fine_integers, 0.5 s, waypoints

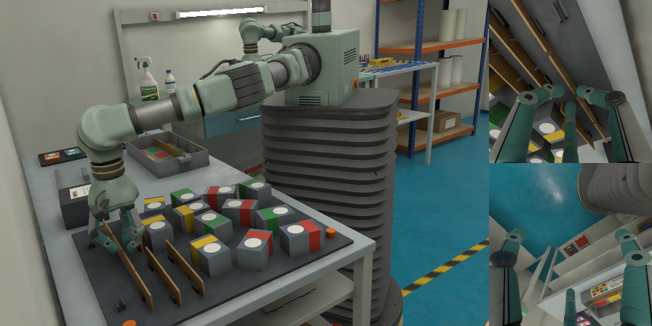R 384 -202 199, 0 0 -100, 10 100 0, 142, tips 0 -82 147, 71 41 147, -71 41 147. L 194 788 70, 0 0 -100, 51 86 0, 23, tips 0 20 146, 17 -10 146, -17 -10 146. Base. Camera -382 1279 478, 46 -82 -34, -88 -47 -8
38424,-20249,19944,1525,31368,63,14210,0,-8182,14668,7069,4079,14675,-7070,4080,14674,19351,78755,7036,8331,30258,-7,2326,0,1979,14637,1725,-1004,14631,-1655,-962,14640,0,0,0

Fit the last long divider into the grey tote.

38410,-20253,19950,1521,31368,73,14210,0,-8180,14669,7068,4079,14675,-7068,4079,14675,19397,78637,4483,8329,30259,-6,2307,0,1904,14636,1730,-1019,14626,-1660,-978,14637,0,5,-1
